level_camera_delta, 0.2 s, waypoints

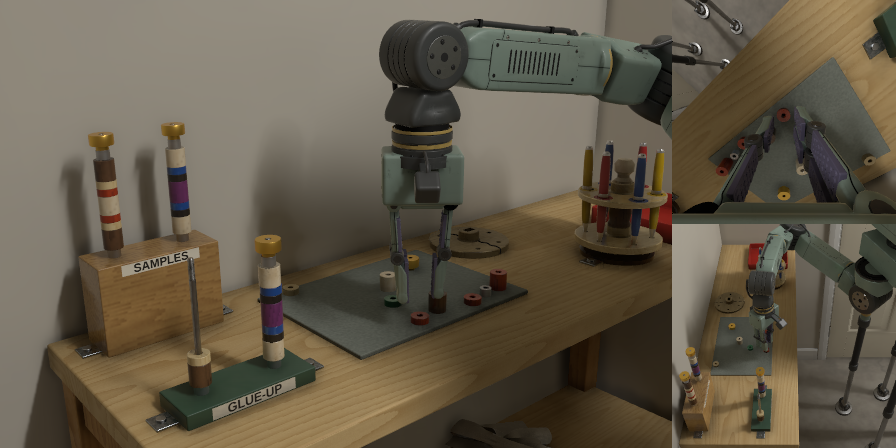R 86 318 786, 0 100 0, -100 0 3, 25. Camera 374, -1 30 95, 100 2 0

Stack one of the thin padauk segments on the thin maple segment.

R500523500500500499500
